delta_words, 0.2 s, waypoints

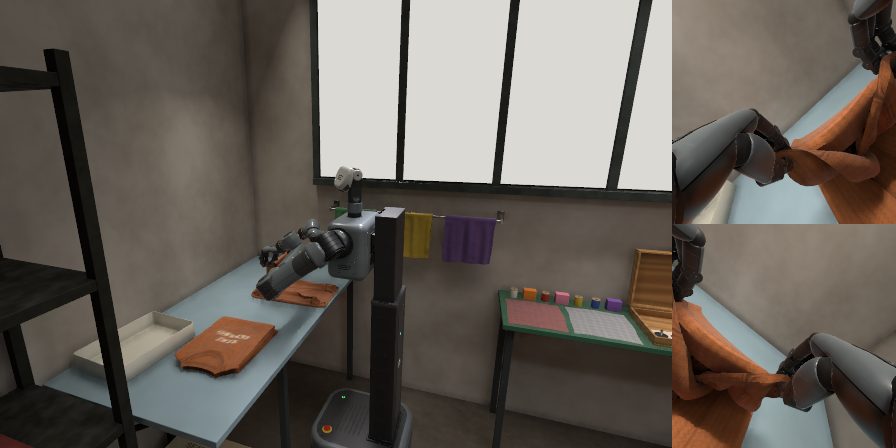R -283 685 1985, -27 96 10, -91 -29 30, 1, tips 18 42 121, 25 59 124, 6 59 124, -13 55 121. L -354 684 1795, -29 95 10, 84 30 -45, 0, tips 17 -42 122, 25 -58 125, 6 -58 124, -13 -52 121. Base. Camera 1680, 0 26 97, 100 1 0

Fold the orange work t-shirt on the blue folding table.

R right 0 close 1t501510496i499492497m500496498r500501500 L right 0t502488495i499511496m500504498r500500500 B452500501
